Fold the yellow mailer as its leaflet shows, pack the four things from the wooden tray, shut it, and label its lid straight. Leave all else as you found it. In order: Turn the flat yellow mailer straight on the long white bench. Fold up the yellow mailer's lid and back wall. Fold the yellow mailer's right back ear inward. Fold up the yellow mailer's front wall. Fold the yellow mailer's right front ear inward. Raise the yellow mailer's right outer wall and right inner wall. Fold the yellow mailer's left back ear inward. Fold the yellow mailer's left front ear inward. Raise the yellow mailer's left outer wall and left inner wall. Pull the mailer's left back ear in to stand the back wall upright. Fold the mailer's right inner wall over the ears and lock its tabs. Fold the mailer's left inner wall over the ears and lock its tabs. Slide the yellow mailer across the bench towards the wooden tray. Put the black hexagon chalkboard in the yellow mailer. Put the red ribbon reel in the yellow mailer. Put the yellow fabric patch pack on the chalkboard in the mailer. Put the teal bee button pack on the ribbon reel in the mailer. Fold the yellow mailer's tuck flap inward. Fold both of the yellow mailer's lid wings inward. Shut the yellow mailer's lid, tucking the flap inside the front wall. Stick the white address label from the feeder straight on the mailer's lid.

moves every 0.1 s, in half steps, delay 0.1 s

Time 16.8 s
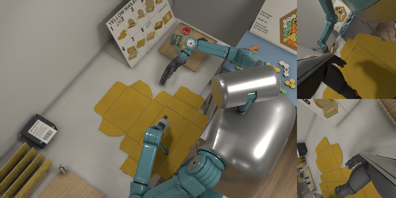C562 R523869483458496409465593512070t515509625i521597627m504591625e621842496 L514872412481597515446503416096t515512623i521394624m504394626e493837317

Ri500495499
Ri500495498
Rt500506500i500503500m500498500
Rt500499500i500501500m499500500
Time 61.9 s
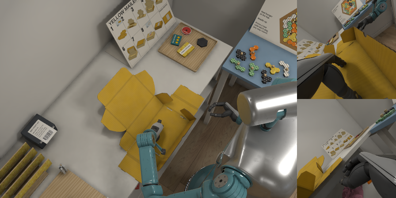C562 R585897450401502485486502599012t515534624i521562625m504559625e686851422 L512885411499600503461502408096t516511623i521394624m504393625e511840318

Rt500504500i500496500 Lm503503501
Ri500496500 Lm503504501
Rt500506498i500496499m500498499
R500502502500500500500t500501500i500498500m500499500 Lt497496501
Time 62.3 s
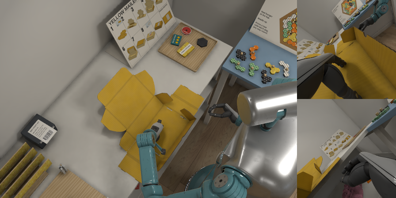C562 R585898450401502486486503599003t515538624i521557625m504556625e686851422 L512886411499600503461502408096t516511623i521394624m504393625e511840318

Rt500504498i500498499m500498499
Rt501509497i500494498m500497499
R498500500t500498501i500500501m500501501 Lt497496500m503504501
Rm500502501
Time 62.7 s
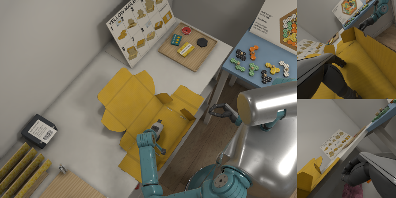C562 R585898450401501486486503599000t515543623i521554625m504554624e686851422 L512886411499600503462502408096t516511623i521394624m504393625e511840318

hold
Lt497496501m503505501
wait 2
Lt497495501
Lm503505502
